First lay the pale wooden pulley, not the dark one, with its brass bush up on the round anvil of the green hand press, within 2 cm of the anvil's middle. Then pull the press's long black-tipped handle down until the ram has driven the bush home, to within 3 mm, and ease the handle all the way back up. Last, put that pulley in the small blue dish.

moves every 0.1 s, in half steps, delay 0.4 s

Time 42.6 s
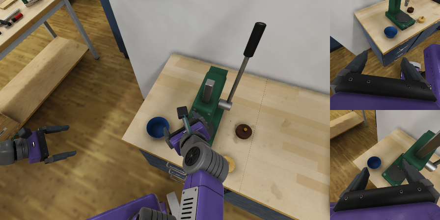C561 R502633309481568571588479543094e494579196 L400652303565564541541517410094e369577215

hold
L511504501
L525512501
L549524502498502501500
L571536502496504501500
L587540504494504502500
L592544502495502504500
L596544501497502503500
L598542500496502501500
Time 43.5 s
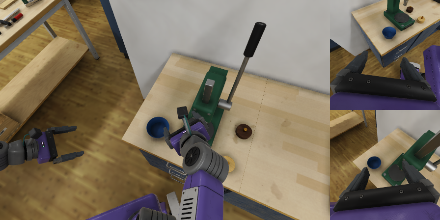C561 R502633309481568571588479543094e494579196 L406654304565564541540516410094e370577217

L598542499496504501500
L598542499496504501500
L597540497496502501500
L599538496496502501500
L599536496497504503500
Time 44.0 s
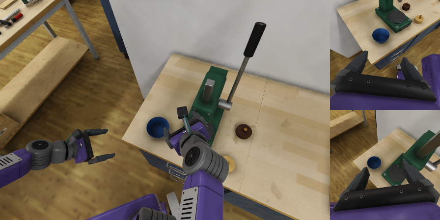C561 R502633309481568571588479543094e494579196 L435667304565567535537512408094e375578229

L598534494497504503500
L600532494496502501500
L600532492496502501500
L600530492496502501500e523566572
L602528491498502501500
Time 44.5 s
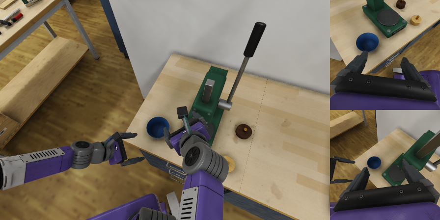C561 R502633309481568571588479543094e494579196 L462679303565570530533509406094e384585247

L601526489498502501500
L602524487498502499500
L604522484496504501500
L601520483496504501500
L601516477496502501500
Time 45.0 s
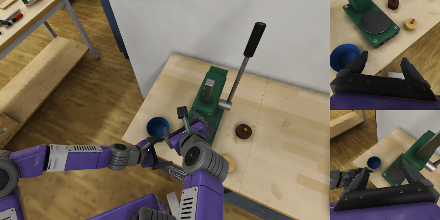C561 R502633309481568571588479543094e494579196 L490688300564572526531506405094e393600265

L601516475496502501500
L598514471496504501500
L593510469
L576506474498502501500
L553504480498502501500
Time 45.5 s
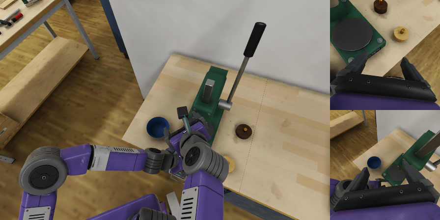C561 R502633309481568571588479543094e494579196 L518694294564574521528503404094e416609269

L528500490
L512500497
hold
hold
L501500502
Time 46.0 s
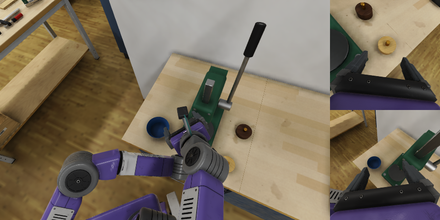C561 R503633309481568571588479543094e494579196 L538696287563576517526500403094e433619269

L509506504
L520514505
L536528508
L550536513
L550540513
L547536511
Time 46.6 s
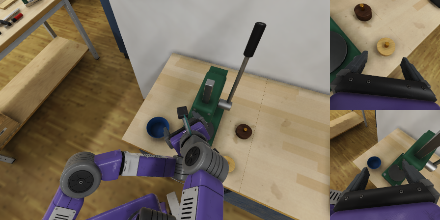C561 R502633309481568571588479543094e494579196 L540697288563575517526500403094e435621268

L536526510
L523518506
L510508505
hold
hold
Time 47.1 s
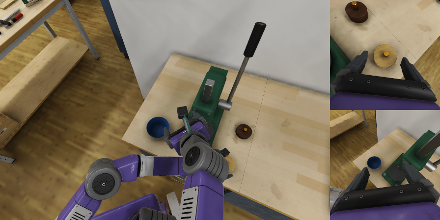C561 R502633309481568571588479543094e494579196 L552706290563576517526500403094e446636267

L499500498500500500466
hold
hold
hold
hold
hold
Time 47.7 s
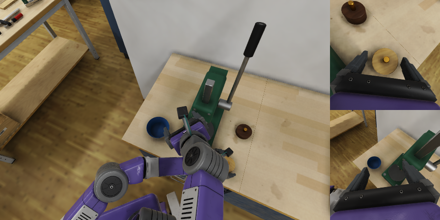C561 R502633309481568571588479543094e494579196 L555708291563575517526500403094e448640266

L500498500
L500484500
L501466502
L493444510501500496500
L479432521502500491500
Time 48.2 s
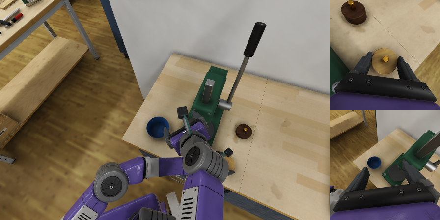C561 R502633309481568571588479543094e494579196 L555708291563575517526500403071e448640266

L458442541504498486500
L440460559506496479500
L430474568507494475500
L429482571507494475500
L433486570506496477500e429496527
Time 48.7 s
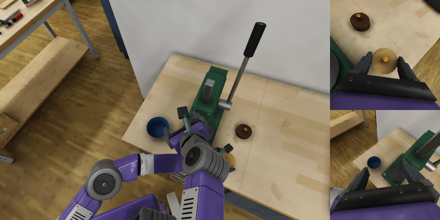C561 R503633309481568571588479543094e494579196 L554699293565574518526500403071e444633268

L437488569505498480500e410542543
L442488573506496477500e409570543
L449486575509494474500
L462486563508496479500
L477490549506496484500
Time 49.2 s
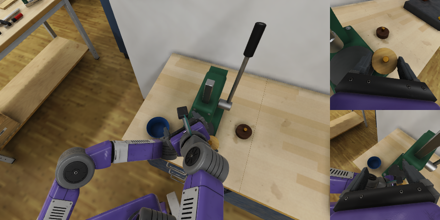C561 R503633309481568571588479543094e494579196 L535690311578556526531501405071e424625275

L491496526
hold
hold
hold
L500498500
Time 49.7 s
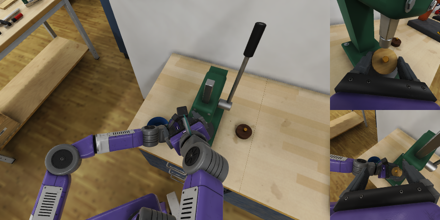C561 R502633309481568571588479543094e494579196 L523687329587539532534500406071e406641282

L500500500
L504512501
L509526504
L514530504501500498500
L516528506
L516522506
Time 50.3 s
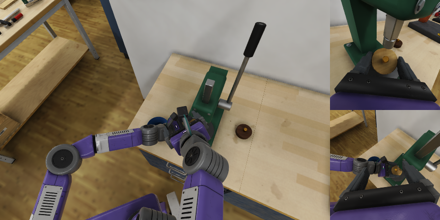C561 R502633309481568571588479543094e494579196 L522687330587538532535500406071e406642283

L514522506499500502517
L510518505
L503510503500500500500
hold
hold
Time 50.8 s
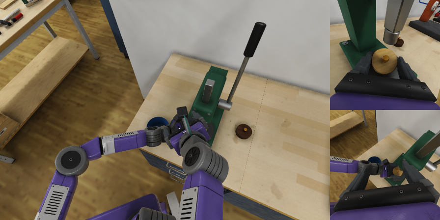C561 R502633309481568571588479543094e494579196 L526693331587537532535500406071e410649283

hold
R500498500500500500468
R507490504502502501500 L491496496
R521478508504504505500 L479492492
R537458514509506510500 L461484487
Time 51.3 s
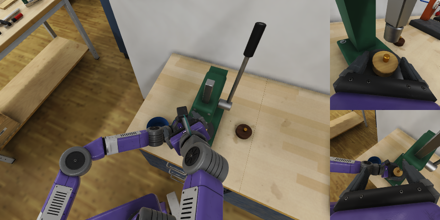C561 R502633309481568571588479543094e494579196 L527695332587537532534500406088e412649282

R552440520512508513500 L444476479
R562432526515510514500 L435468477
R567428530515512516500 L437466477
R572428533518514518500 L451474481
R573430537518514518500 L469482486
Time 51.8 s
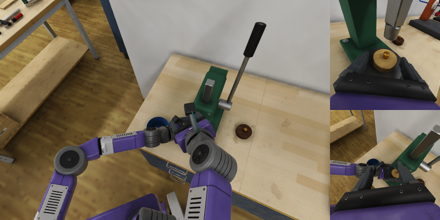C561 R507628311481564574590482540062e496580197 L523693330587537532535500406088e405650283

R574434541520514519500 L484490494
R576438545521516521500
R577444548521518523500
R577450550523518522500e543504540
R575456551523516520500e543506541
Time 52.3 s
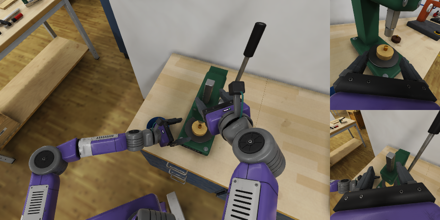C561 R526608319480549585596491527062e503579203 L508685325587537532535500406088e388648282

R571460550520514519500
R556470542515512514500
R538480529511508509500
R520488513 L499500498
R507496504502502501500
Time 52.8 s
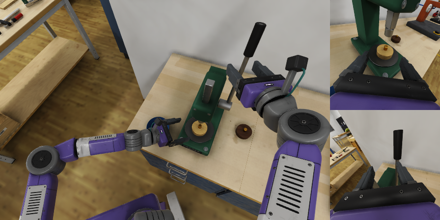C561 R545594331485530594599507514062e514579214 L507685325587537532534500406088e387647282

hold
hold
R498502513
R497506532
R495510554
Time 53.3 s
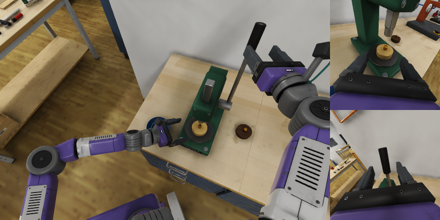C561 R556588340490519598599515507062e518579222 L507685324587537532534500406088e387647282

R492512565
R494512556
R497508538
R499502519
hold
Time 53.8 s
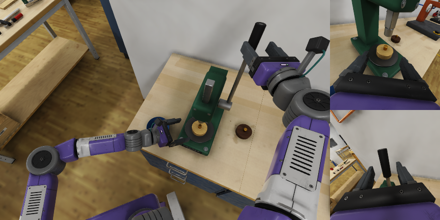C561 R555589346490518598599515507062e518579228 L507685324587537532534500406088e387647282

hold
R499500498500502500460
R500500500500502500460
R500500500500500500460
hold
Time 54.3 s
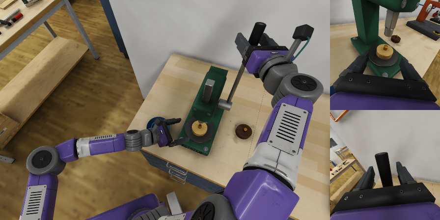C561 R554591355490518598599515507062e516578238 L507685324587537532534500406088e387647282

R500500500500500500460
R500500500500500500460
R498500501501500502469
hold
R498500499500498500500 L500496500500500500474
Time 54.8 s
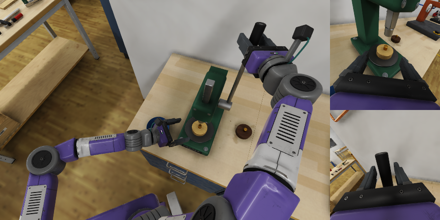C561 R554591355490518598599515507042e516578237 L507685324587537532534500406088e387647282

R494498493504496499500 L503482495504504499500
R489494484508492500500 L504464486509508495500
R483490472514486498500 L507436475516512491500
R476486461518480497500 L509412468521516487500
R473486456520478496500 L512400463525520486500
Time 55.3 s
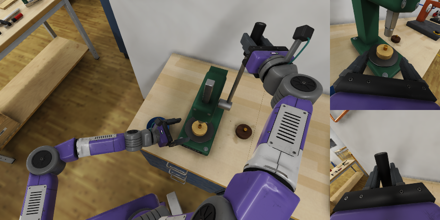C561 R555591355491518598599515507031e516578237 L507685324587537532534500406088e387647282

R472488454520476496500e533522455 L512396463525520486500
R471490452521474494500e532524459 L513394461525520486500
R471492450521474492500e529524464 L513394461527520484500
R469496453519476492500 L511394459527522484500
R470498455520476490500 L509394460525522486500
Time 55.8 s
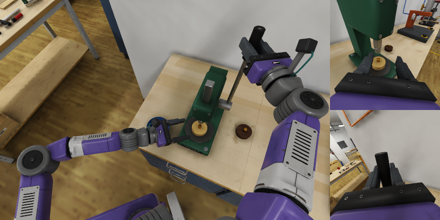C561 R551588348480505598597511520030e521580229 L510666318593525525523513404062e384640281

R468500453519474488500 L510394462525520486500
R467502451519474488500 L512396461527520484500
R468506453519472486500 L510396462527520484500
R468508453518472484500 L510396462525520486500
R468510453516472483500 L510400462523520487500
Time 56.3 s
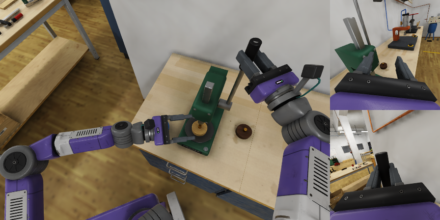C561 R545586336460489591592499540027e529587219 L513637307599507510507535407062e384626278

R468514453515472481500 L506408465523520487500
R468516455517474480500 L505430474518514489500
R469518457518474482500 L503454482510508493500
R469520457515474481500 L500476492505504496500
R471522458515474479500 L498492499
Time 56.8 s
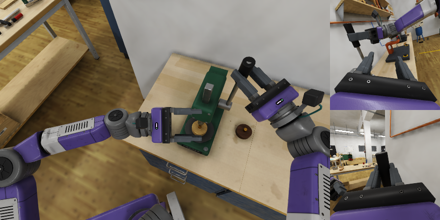C561 R540587325443479580582483554028e535594213 L516611297600495493497555416062e389613273

R473524458515476479500
R476526459515478479500
R476528459514476477500
R477530459514476475500
R479530463512478476500
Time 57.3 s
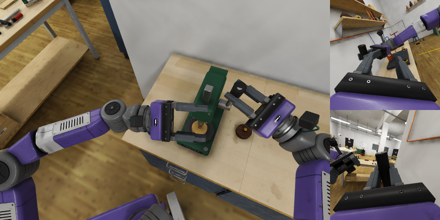C561 R533592311424479561564459565027e540600211 L518597292598490483493565424062e392609271

R482530466510480478500
R484524473507482481500
R489518482504486486500
R493510490
hold
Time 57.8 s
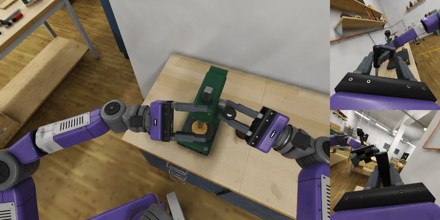C561 R528598302413485547546442567028e542604209 L517597292598490483493564424062e392610272

R496502499499496496500
hold
L502500499
L514498498
L528496496
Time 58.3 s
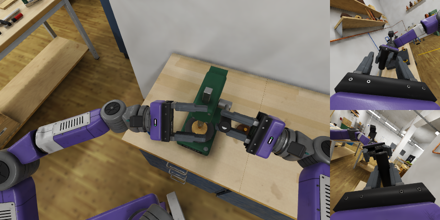C561 R526602297408492538533433566028e543605209 L517597292598490483493564424062e392610272

L545494491
L557492489499502498500
L551494489
L536496494
L516498497
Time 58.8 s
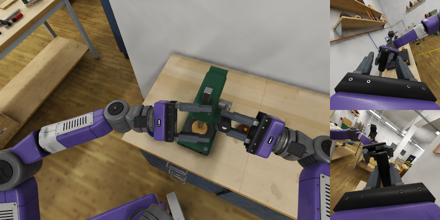C561 R526602297408492537533433567028e543605209 L521597291598490483493564424062e395609272

hold
L498498501
L498498501500498500460
L498500501500500500460
L498500501500500500460
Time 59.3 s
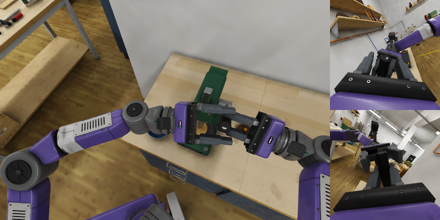C561 R526602297408492537533433567028e543605210 L532596289598489482493564424062e406610272

hold
L499498498502500499460
L498498501502500499463
L500500500500500500500
L500500500
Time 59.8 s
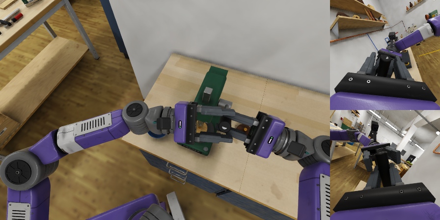C561 R526602297408492537533433567028e543605210 L532596289598489482493564424045e405610272

hold
hold
R498502499 L499502498
R494508493505498494500 L496508493505500496500
R490514486512498492500 L493516483513500494500
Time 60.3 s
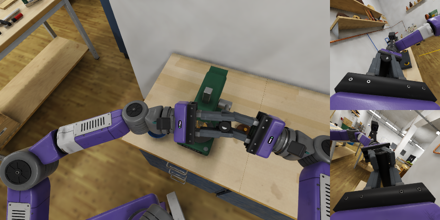C561 R526602297408492537532433567028e543605210 L532596289598489482493565424027e406610272

R489520482519498488500 L489522478520500490500
R488522481523498487500 L489526476526500488500
R490518486523500487500 L490522480526500488500
R493512490521500487500 L494516485524500489500
R493510492 L494514487
L495512489513500496500
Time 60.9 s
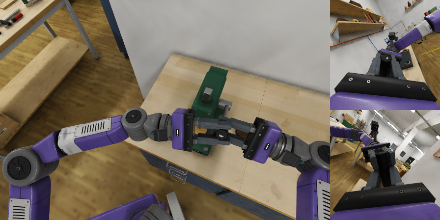C561 R524606293407493536529426561028e544607207 L530600285597487481496571430027e402614274

hold
R494508493510498493500
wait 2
R492514488514498492500 L495518483515500496500
R489520482518500489500 L493526475519500492500
R487528477521498487500 L490538467522502491500
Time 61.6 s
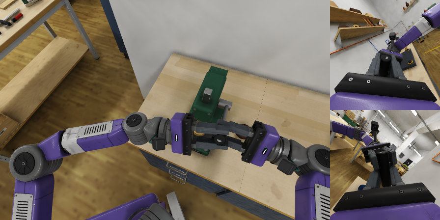C561 R524607292407493536527421555029e544609204 L530601284597484480499576435028e401619277

R485536469523496485500 L488548458525502493500
R484540467520496484500 L487552456523502493500
R485540469518496484500 L488552460521504494500
R485538469516496485500 L489552462521504494500
R485538471516496485500 L489552464519504494500
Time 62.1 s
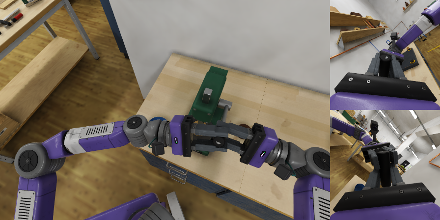C561 R523609291407492537526416548031e544610202 L529603283596482480503580441030e400623278

R486536473514496485500 L490550465517504495500
R486534475513496486500 L491546469518504497500
L494540473
R491522482 L495534476510502499500
hold
